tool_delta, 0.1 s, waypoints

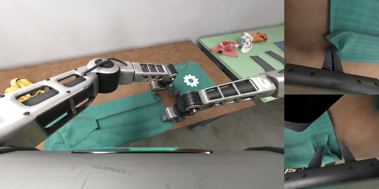R 148 512 169, -15 99 3, 96 14 26, 48. L 87 521 339, -19 98 10, -95 -16 -26, 4. Base. Head 0 58. Camera 1338, 0 85 53, 100 0 0

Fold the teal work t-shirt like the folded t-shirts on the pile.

R504506505501497500500 L501500502502500500496 E500500
